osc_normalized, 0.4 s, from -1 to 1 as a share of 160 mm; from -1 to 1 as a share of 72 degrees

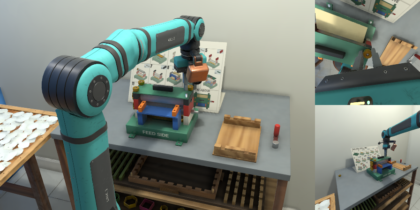R 541 -297 177, 0 0 -100, 21 -98 0, 23. Base. Camera -545 -185 737, 86 1 -50, -2 -100 -5

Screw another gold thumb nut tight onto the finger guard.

[0.000, 0.000, 0.000, 0.000, 0.000, 0.000, 0.31, 0.000, 0.000, 0.000]
